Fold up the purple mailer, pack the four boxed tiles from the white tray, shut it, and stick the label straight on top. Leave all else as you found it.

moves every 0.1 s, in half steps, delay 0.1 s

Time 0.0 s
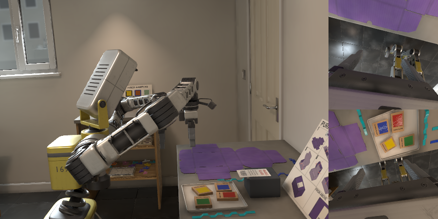C510 R522593579500600500498500400110e497550513 L492615652500600500498500400110e438573697

hold
R500496500 L500496500
R500486500e500486500 L500486500e500486500
R500472500e500472500 L500472500e500474500
R500460500e500462500 L500460500e500460500
R500452500e498456502 L500452500e498452498
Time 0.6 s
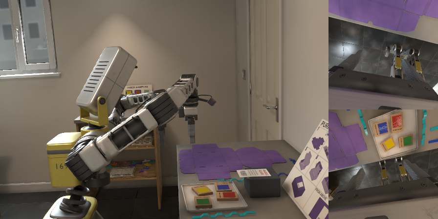C510 R522587579500600500498500400110e497545513 L492609652500600500498500400110e438568697

R500452500e498456502 L500452500e498450498
R500458500e500460500 L500458500e500456500
R500460500e500460500 L500460500e502460500
R500460500e500460500 L500460500e500460500
R500460500e500460500 L500460500e500460500
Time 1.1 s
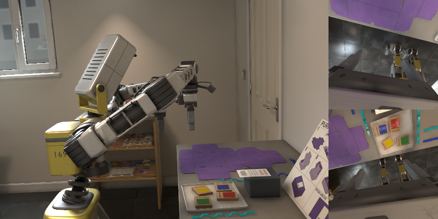C510 R522576579500600500498500400110e496535513 L492598652500600500498500400110e438558696

R500460500e500460500 L500460500e500460500
R500462500e500460500 L500460500e500460500
R500462500e500460500 L500462500e500462500
R500462500e500460500 L500462500e500462500
R500460500e500460500 L500462500e500462500
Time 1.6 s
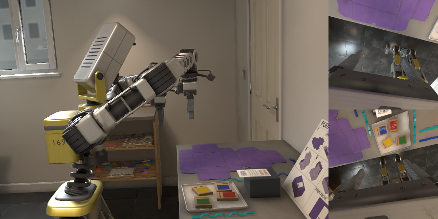C510 R522565579500600500498500400110e496524513 L492587652500600500498500400110e437547696

R500462500e502462500 L500462500e500462500
R500466500e502462498 L500466500e502466502
R500476500e504468497 L500476500e503474504
Re502482498 L500488500e502488502
hold
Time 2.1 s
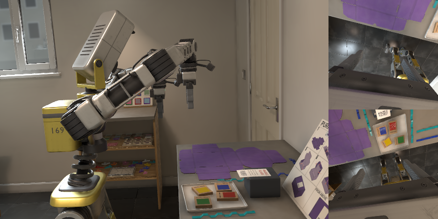C510 R522557579500600500498500400110e497514513 L492579652500600500498500400110e438538697

L500500500
R500496500
hold
hold
B500500503
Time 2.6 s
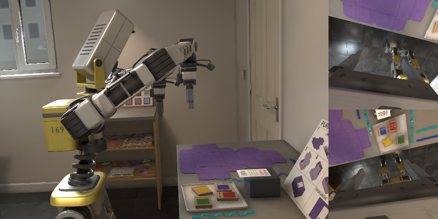C510 R522557579500600500498500400110e497514513 L492579652500600500498500400110e438537697

B500500510
B500500518
B500500525
B500500532
B500500539
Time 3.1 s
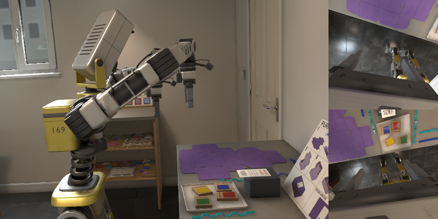C510 R521557587500600500506500400110e501514519 L486579656500600500505500400110e428537698

B500500546
R500500502 L498500502 B500500552
B500500558
B500500563
B500500568
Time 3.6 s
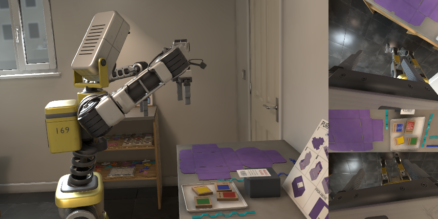C510 R516557607500600500526500403110e509514536 L467579668500600500525500403110e402538696

B500500573
B500500576
L498500500 B500500579
R498500500 B500500581
B500500583
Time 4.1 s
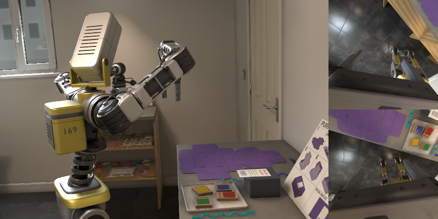C510 R503557629500600500549500413110e514514556 L440579676500600500549500413110e374539689

B500500584
R500498500 B500500584
B501500584
B501500583
B500500581
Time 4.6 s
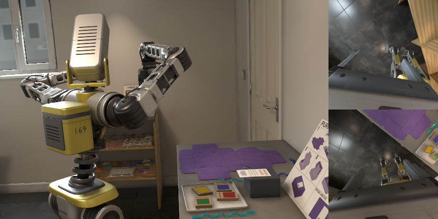C510 R477557653500600500576500435110e513514591 L402579676500600500576500435110e333539662

B500500578
B500500575
B500500571
B500500566
B500500561
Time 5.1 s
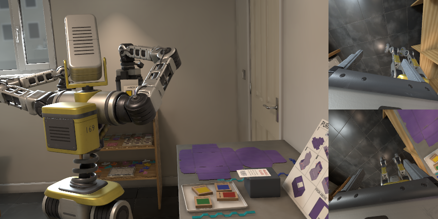C510 R452557665500600500591500459110e503514615 L374579666500600500591500458110e311539634

B500500556
R502500500 B500500551
B500500544
L502500500 B500500537
B500500530
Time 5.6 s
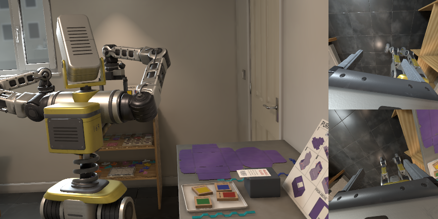C510 R434557669500600500597500476110e493514629 L357579656500600500597500475110e301538613

B500500523
L500500502 B500500516
R502500500 B500500508
B503500502
L502500500 B509500499
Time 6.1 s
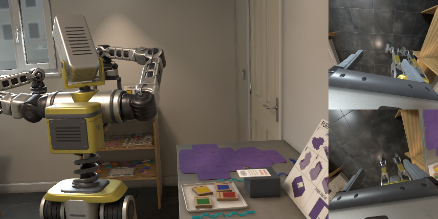C510 R429557669500600500598500481110e490514633 L353579652500600500598500480110e299538607

B518500499
B528500500
B537500500
B545500499
L500500502 B551500499
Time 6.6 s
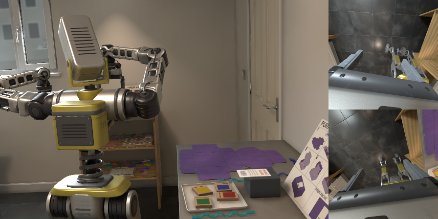C510 R432557683500600500598500481110e493514644 L356579666500600500598500480110e301538618

B557500499
B562500499
B566500499
B569500499
B570500499
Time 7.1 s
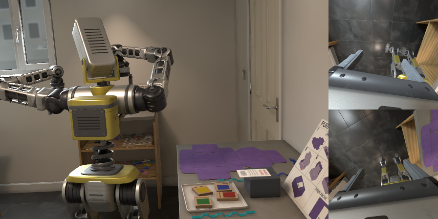C510 R439557715500600500598500480110e499514674 L363579698500600500598500480110e308538649

B569500499
B568500499
B566500499
B562500499
B557500499
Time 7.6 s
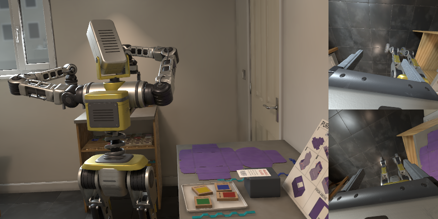C510 R448557755500600500598500480110e508514717 L371579738500600500598500479110e317537693

B551500499
B544500499
B536500500
B527500500
B518500500
